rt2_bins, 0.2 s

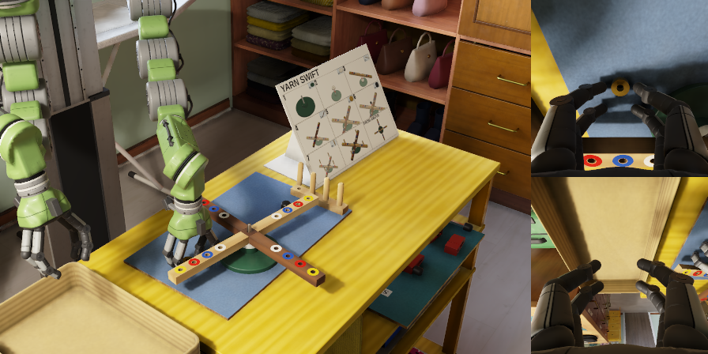R 526 -414 168, 34 2 -94, -7 100 0, 50, tips 18 -33 146, 18 33 147, -18 33 147, -18 -33 147. L 569 -133 22, 1 0 -100, 11 99 0, 36, tips 19 26 146, 18 -26 146, -18 -26 146, -18 26 146. Base. Camera 1481 -918 987, -56 64 -53, 75 67 1

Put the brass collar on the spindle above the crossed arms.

0 128 128 128 128 128 128 154 128 128 128 128 128 128 128 128 128 128 128 128 128 128 128 128 128 128 183 128 127 128 128 130 128 128 130 128 128 126 128 128 128 128
